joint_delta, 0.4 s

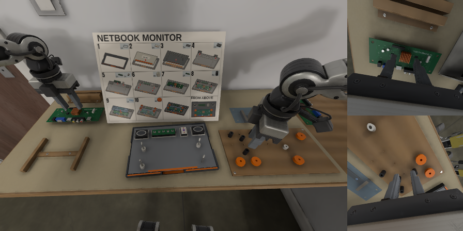R joints 113 55 -122 124 -86 72 -7, 362 -218 904, 0 0 -100, -95 32 0, 26. L joints 107 64 -118 85 -81 78 25, 469 406 906, 0 0 -100, 9 -100 0, 41. Torso joints 382. Base. Head 4 47. Camera 120 5 1255, 68 4 -73, 7 -100 0

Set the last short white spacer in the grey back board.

R533659478458487559473500 L501500500500500501500500 B500500500
